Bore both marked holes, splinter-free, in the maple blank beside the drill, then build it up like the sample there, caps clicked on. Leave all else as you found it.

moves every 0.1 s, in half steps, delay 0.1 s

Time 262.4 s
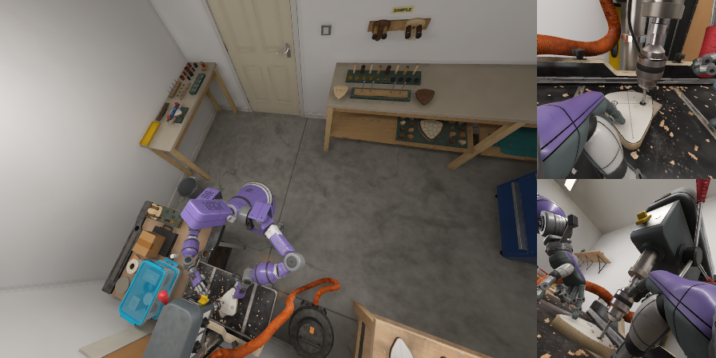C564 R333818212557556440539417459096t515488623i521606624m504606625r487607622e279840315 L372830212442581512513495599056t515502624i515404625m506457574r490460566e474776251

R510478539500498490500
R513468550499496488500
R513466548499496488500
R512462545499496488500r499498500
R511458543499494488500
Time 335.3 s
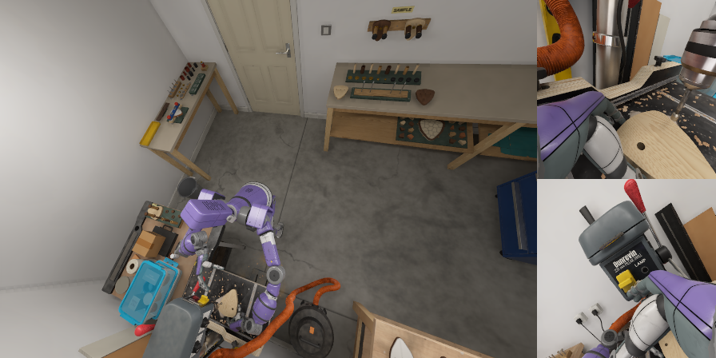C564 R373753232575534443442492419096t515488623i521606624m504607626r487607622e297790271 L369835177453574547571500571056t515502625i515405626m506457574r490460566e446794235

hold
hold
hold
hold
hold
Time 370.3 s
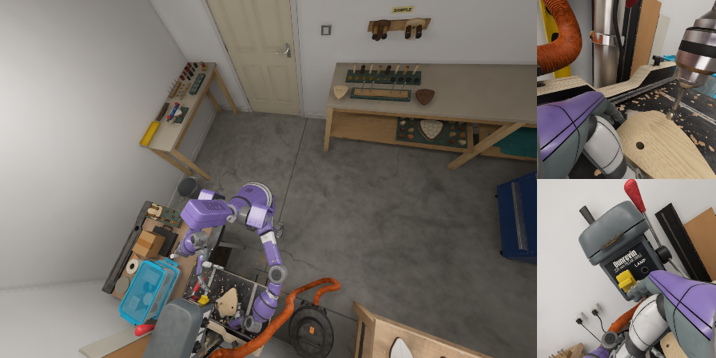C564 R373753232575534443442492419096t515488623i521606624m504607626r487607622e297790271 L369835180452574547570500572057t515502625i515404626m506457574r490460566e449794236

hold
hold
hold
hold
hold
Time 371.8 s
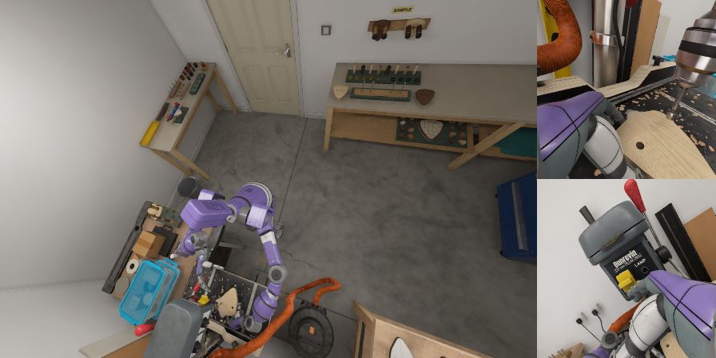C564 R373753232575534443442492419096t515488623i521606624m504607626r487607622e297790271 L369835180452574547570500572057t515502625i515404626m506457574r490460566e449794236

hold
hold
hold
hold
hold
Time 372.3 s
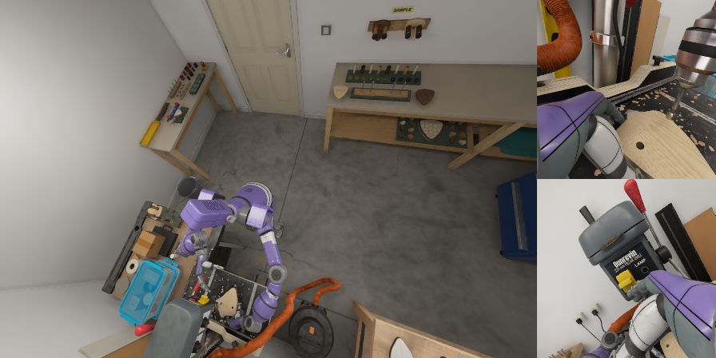C564 R373753232575534443442492419096t515488623i521606624m504607626r487607622e297790271 L369835180452574547570500572057t515502625i515404626m506457574r490460566e449794236

hold
hold
hold
hold
hold
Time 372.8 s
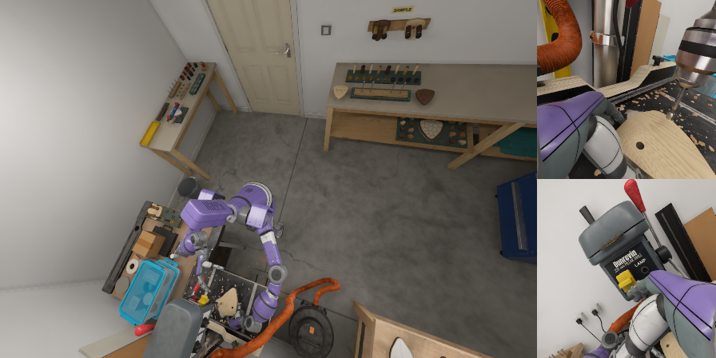C564 R373753232575534443442492419096t515488623i521606624m504607626r487607622e297790271 L369835180452574547570500572057t515502625i515404626m506457574r490460566e449794236

hold
hold
hold
hold
hold
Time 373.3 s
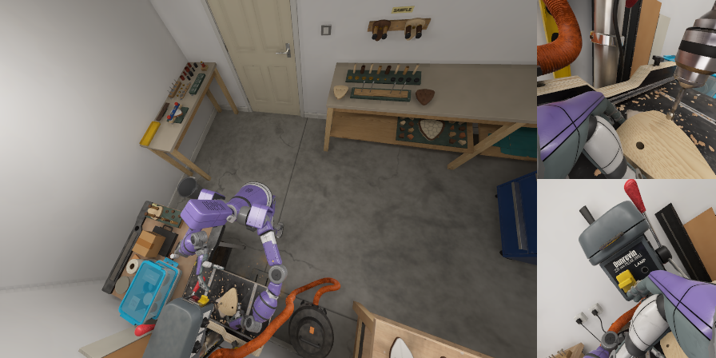C564 R373753232575534443442492419096t515488623i521606624m504607626r487607622e297790271 L369835180452574547570500572057t515502625i515404626m506457574r490460566e449794236

hold
hold
hold
hold
hold
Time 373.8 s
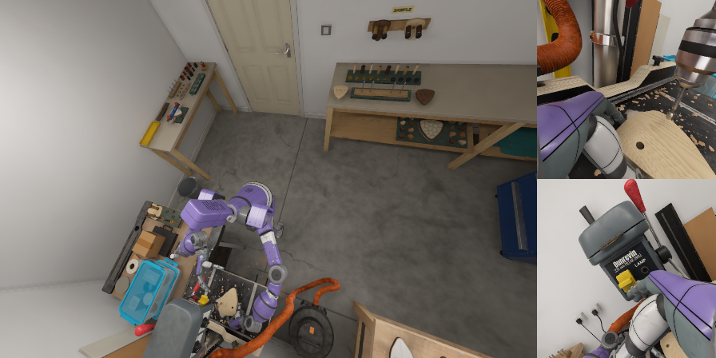C564 R373753232575534443442492419096t515488623i521606624m504607626r487607622e297790271 L369835180452574547570500572057t515502625i515404626m506457574r490460566e449794236

hold
hold
hold
hold
hold
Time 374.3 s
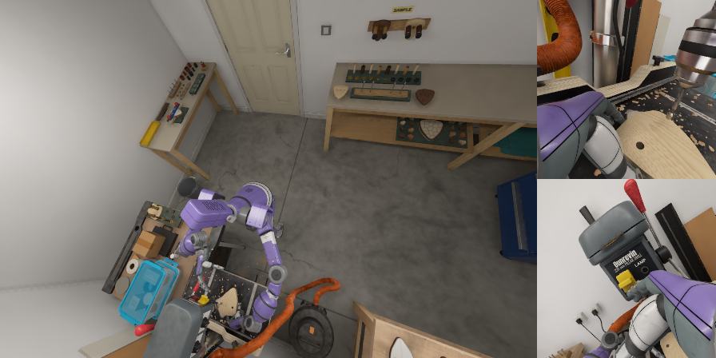C564 R373753232575534443442492419096t515488623i521606624m504607626r487607622e297790271 L369835180452574547570500572057t515502625i515404626m506457574r490460566e449794236

R471486508500498498500 L515496495
R438472515497494495500 L533490491
R411462523496492493500 L556480494500496500500
R403460525496490493500e432516547 L564472501500490498500
R399456526496488493500 L550476514499480496500
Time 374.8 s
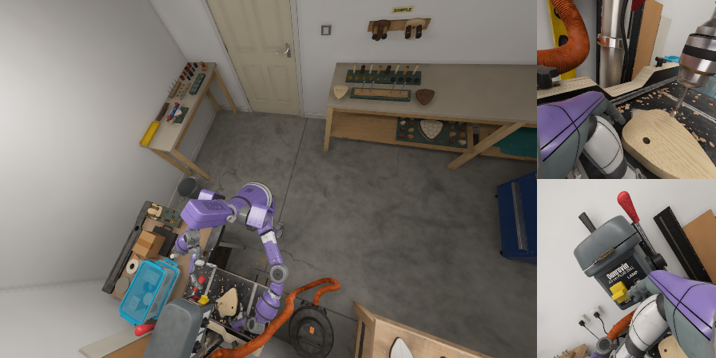C564 R362748235578531445445492417096t515488623i521606624m504607626r487607622e289792275 L375833178452574546569500572057t515502625i515404626m506457574r490460566e452793237

R401456525496488493500 L522486528501472494500
R401456524496490493500 L506492536501468494500
R400456520496490493500 L502492536501468494500
R400450509496488493500 L502492538501468494500
R407446494496488493500 L502492536501468494500
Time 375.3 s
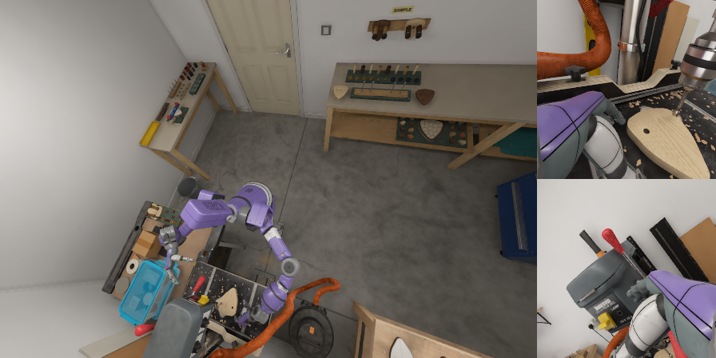C564 R336737242585524453453493412096t515488623i521606624m504607626r487607622e275796288 L382829184446577534549497587057t515502625i515404626m506457574r490460566e469787246

R419442466496488491500 L502494536501466496500e530462526
R434440443494488491500e501488496 L500494539501468496500e524462524
R454442422494490493500e524460470 L495494544501468496500
R468446409497492495500 L487494552501470494500
R483446401499494494500 L472496561501480496500
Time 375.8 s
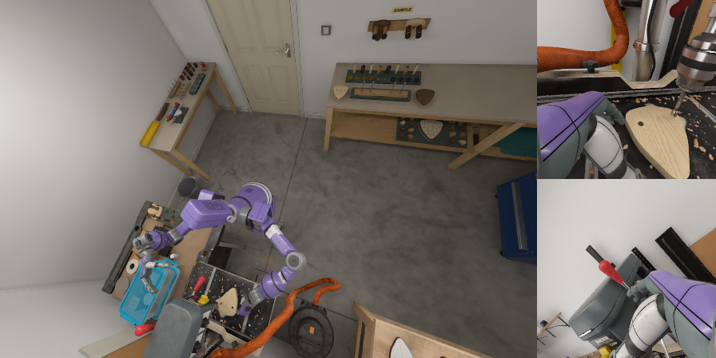C564 R316720230592516463464492407096t515488623i522606624m504607626r487607622e277787285 L381827196442580515519495598057t515502625i515404626m506457574r490460566e477777254

R486450399499494494500 L459502568
R488450398497494495500 L458508562
R494452399496494493500 L464512553
R524460411 L480518531
R553472425499500496500 L492520512
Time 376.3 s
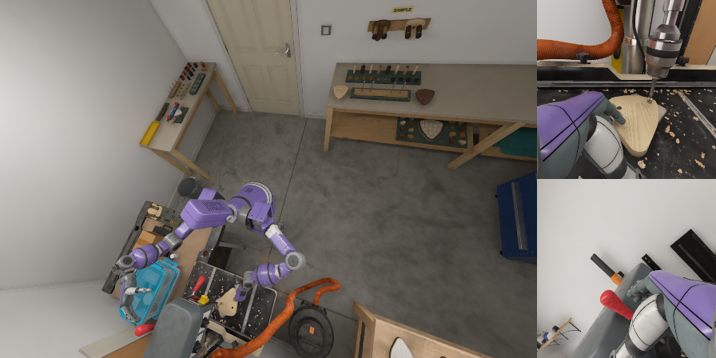C564 R312707207595510470471492405096t515488623i522606624m504607626r487607622e287771279 L373828210443581512513495599057t515502625i515404626m506457574r490460566e475777252

R569482448498500498500
R563494470 L500506500
R538500488500502500500
R513502495
Li499500499
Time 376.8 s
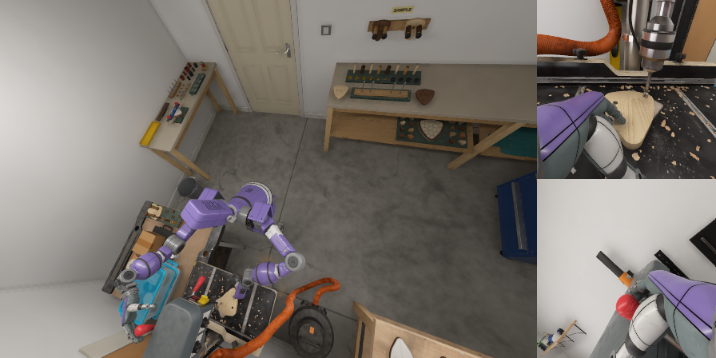C564 R326703195595509471471491405096t515488623i522606624m504607626r487607622e298764275 L372830212442581512513495599057t515502625i516404626m506457574r490460566e475779251

hold
hold
Li499501500
hold
R500500500 Li498501500
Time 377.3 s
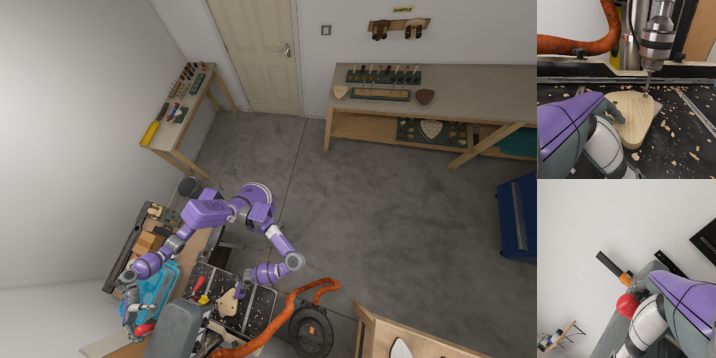C564 R326703195595509470471491405096t515488623i522606624m504607626r487607622e298764275 L372830212442581512513495599057t515502625i516404625m506457574r490460566e475779251

hold
hold
Li499501501
hold
R502500510497500503500 Li499502501
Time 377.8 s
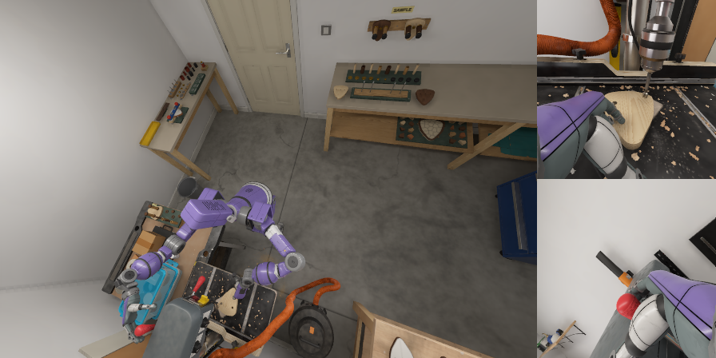C564 R326703195595509470471491405096t515488623i522606624m504607626r487607622e298764275 L372830212442581512513495599057t515502625i515404625m506457574r490460566e475779251

R513504542487500507500
R524508573476502511500
R526514582470500515500i500498501
R524516575470500515500i500497501
R525522566470498515500 Li499501499
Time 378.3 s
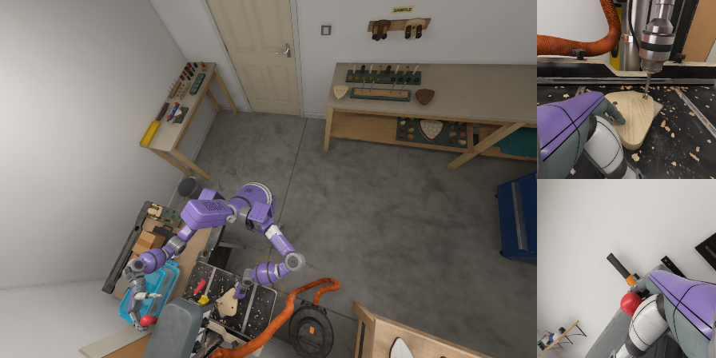C564 R330706209594511467471473408096t515488623i522609623m504607626r487607622e291780275 L372830211442581511513496599057t515502625i515405626m506457574r490460566e475779251

R524528562473498516500i499495502
R521534559473498516500m500499500
R519540557473498516500
R518546553473498516500r500499500
R517550552473498516500m500499500
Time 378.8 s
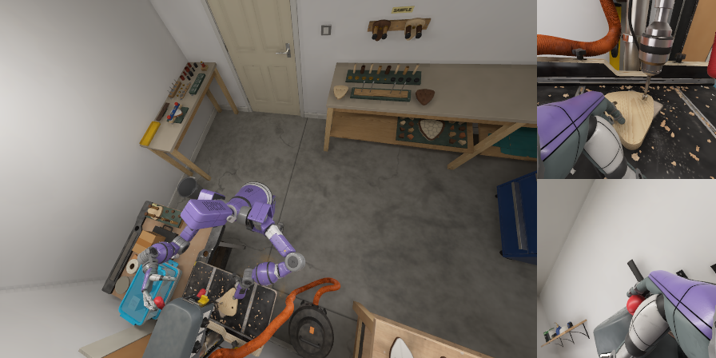C564 R335713223592515464476449417096t515488623i521605624m504607625r487608622e287792277 L372830211442581512513495599057t515502625i515404625m506457574r490460566e475779251

R515556550473498516500
R514558544473496516500m500498500
R513560540473496516500i500500499r501498500 Li498501501
R512564538473498518500i500502500r501497500
R509566533475498518500
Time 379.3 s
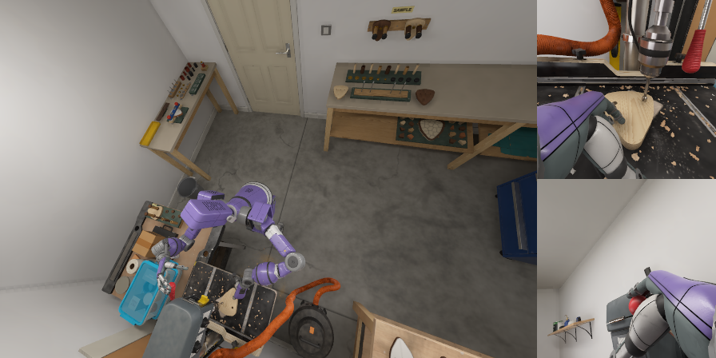C564 R339730236590519460487425435096t515488623i521603625m504607625r487608621e285814284 L372830211442581512514495599057t515502625i515404625m506457574r490460566e475779251

R508564527477496515500
R506554517480496512500 Li499502500
R504540509486498509500r501497501
R503526503491498508500r500496502
R502520502495498505500
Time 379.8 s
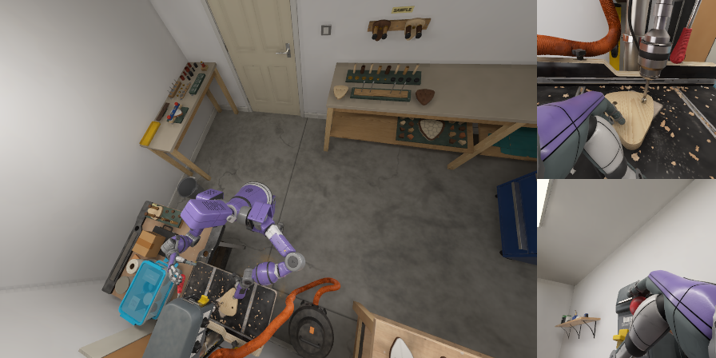C564 R340743241588522457496414449096t515488623i521605624m504606625r488608621e285825290 L372830211442581511513496599057t515502625i515404626m506457574r490460566e475779251

R502518500495498505500m500501500
R502518500
R502516500497498503500r500495501
R502516500495498503500
R502518498495500503500
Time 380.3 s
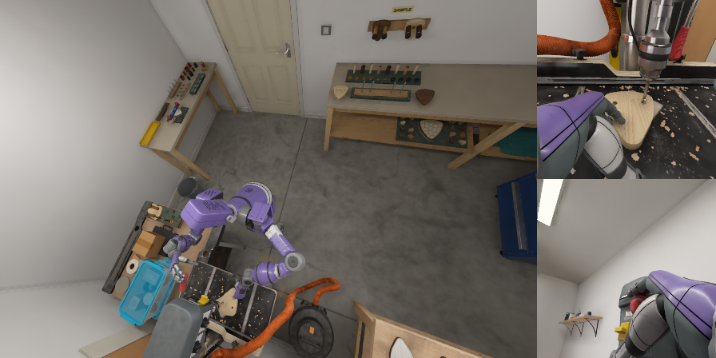C564 R341747242587523457501412453096t515488623i521605624m504606625r488608621e286829292 L372830212442581512513496599057t515502625i515404626m506457574r490460566e475779251

R504518499497500505500 Li499501500
R502518500497500505500
R502518500495498503500
R502518498495498503500r499496502
R502518498497498503500
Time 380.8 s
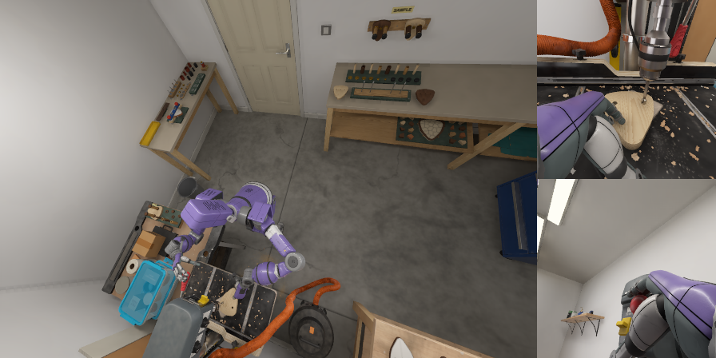C564 R341751242587524456504409458096t515488623i521605624m504607625r488607621e288833294 L372830212442581512513496599057t515502625i515404626m506457574r490460566e475779251

R502518498497500505500 Li499502499
R502518498497500505500
R501518496497500503500
R501520496497498503500r499494502
R501520496495498505500 Li499502501
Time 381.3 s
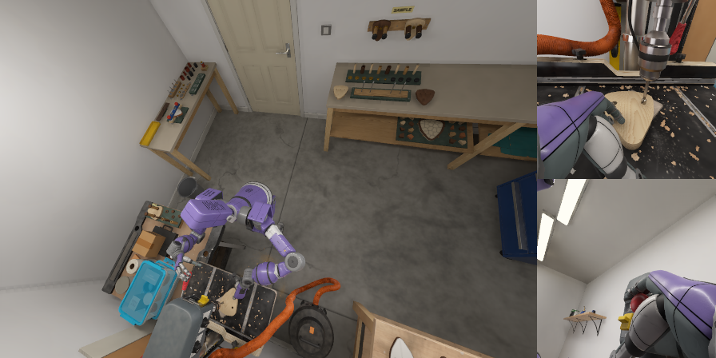C564 R341756242586525456507408462096t515488623i521605624m504607625r488608621e289836296 L372830212442581512513495599057t515502625i515404624m506457574r490460566e475779251

R501518496r499493502
R502518498498500502500
R503518497498500502500r500493501
R503516497500502502500
R503518497501502504500 Li499502501
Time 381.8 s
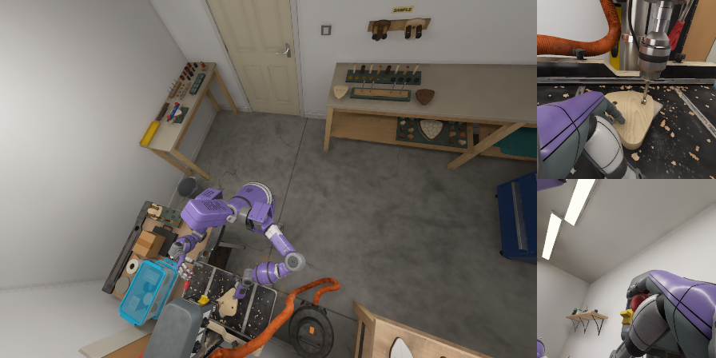C564 R342760241586526455510406466096t515488623i521605624m504607625r487607622e290839298 L372830212442581512513495599057t515502625i515404625m506457574r490460566e475779251

R504520499
R504522499501502504500r500496501
R502522500
R502522500503502503500
R502522500503502503500r500495502
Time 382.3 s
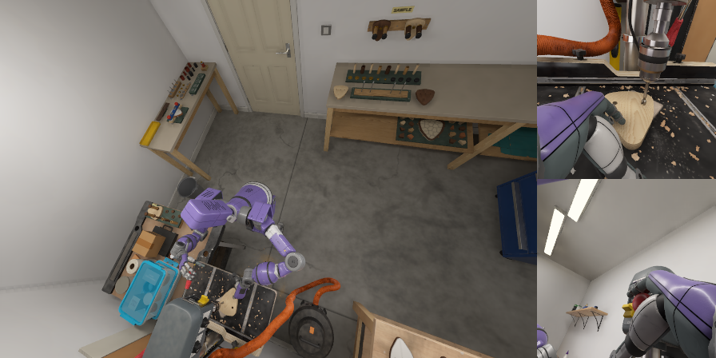C564 R342765241584528453513407467096t515488623i521605624m504607625r487607621e291842301 L372830212442581511513496599057t515502625i515405626m506457574r490460566e475779251

R502524500501502504500 Li499502500
R502524500r500493503 Li500502499
R504524499503502503500r500491503
R504524499503502503500
R503526497503502503500r501489504 Li499502500
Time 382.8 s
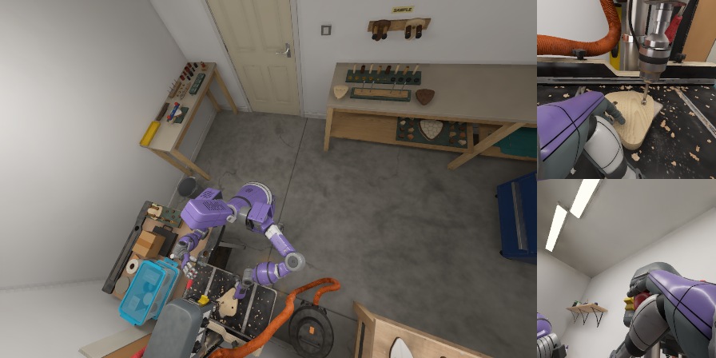C564 R342769242582530452514407467096t515488623i521605624m504607625r487611620e291844304 L372830211442581511513495599057t515502625i515404625m506457574r490460566e475779251

R503526497503502503500r501488504
R503528497503502503500r501487504
R503526497503500503500r501485504
R503526495503500503500 Li499503501
R503528495503502505500r501484505
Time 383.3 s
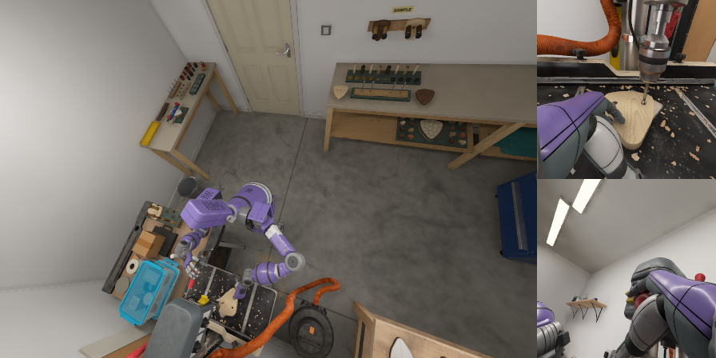C564 R342774242580532450516407467096t515488623i521605624m504607625r487611620e292847307 L372830211442581512513495599057t515502625i515404625m506457574r490460566e475779251

R503528495r501484505
R503528493503502503500r501483505
R503528493503502503500
R503530493r501482504
R503528493505500503500 Li499503501
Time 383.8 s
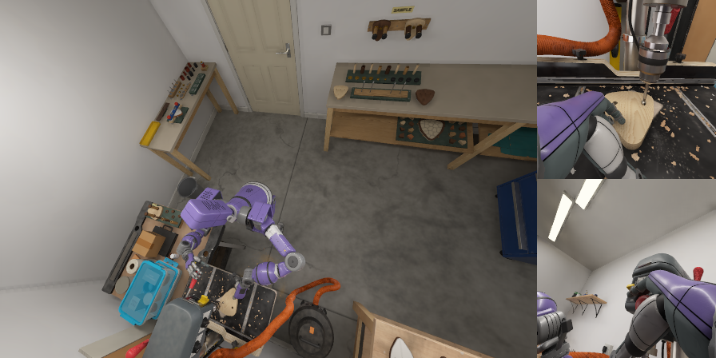C564 R342780241578534448519407467096t515488623i521605624m504607625r487610621e293849311 L372830212442581511513496599057t515502625i515404625m506457574r490460566e475779251

R503520493505500503500r501482504
Rr501482504
hold
hold
R502508498
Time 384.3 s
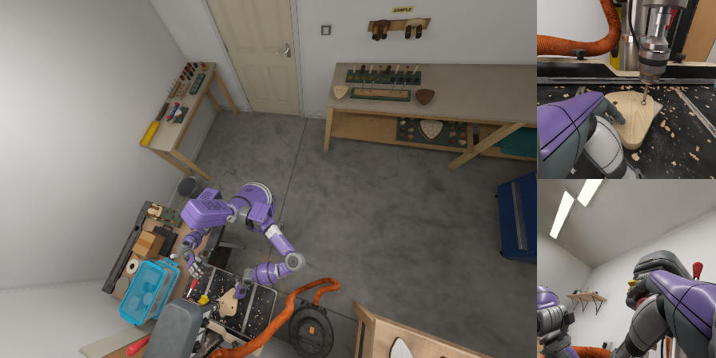C564 R342782240577535447520408467096t515488623i521605624m504607625r488605622e293850311 L372830212442581511513496599057t515502625i515405626m506457574r490460566e475779251

hold
Rr500488503
Rr500489503 Li499502500
R499512496r500491503
R498520492502502502500r500492502
